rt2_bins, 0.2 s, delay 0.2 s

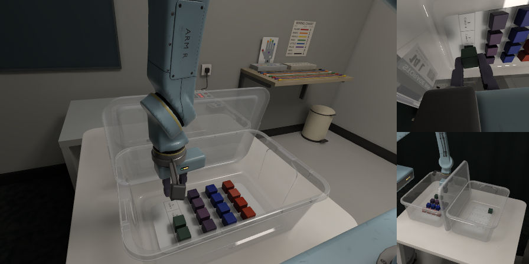R 428 207 98, 0 0 -100, 9 -100 0, 25. Base. Camera 100 298 441, 79 -37 -49, -39 -92 6

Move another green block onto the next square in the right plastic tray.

0 134 128 166 128 129 126 255 128 128 128
